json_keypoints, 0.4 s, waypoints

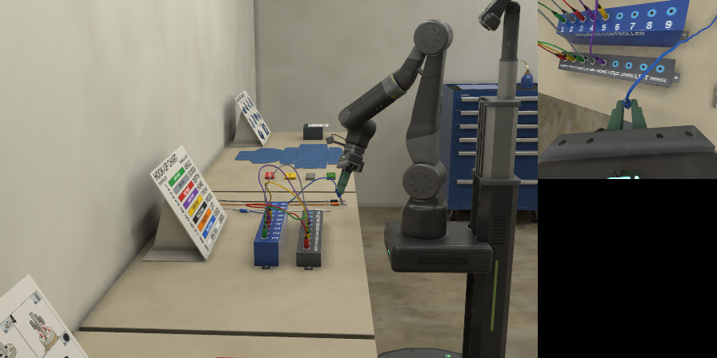R 323 -46 934, 33 36 -87, 27 -92 -28, 13. Base. Camera 380 1944 1487, 8 -96 -25, -100 -8 -2
{"arm": {"points": [283.5, -89.5, 1039.2, 318.3, -30.8, 939.1, 327.0, -60.8, 929.8]}, "base": [0.0, 0.0, 0.000]}

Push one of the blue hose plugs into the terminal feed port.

{"arm": {"points": [317.3, -17.3, 1003.6, 378.8, 29.8, 911.4, 388.5, 12.2, 911.1]}, "base": [0.0, 0.2, 0.000]}
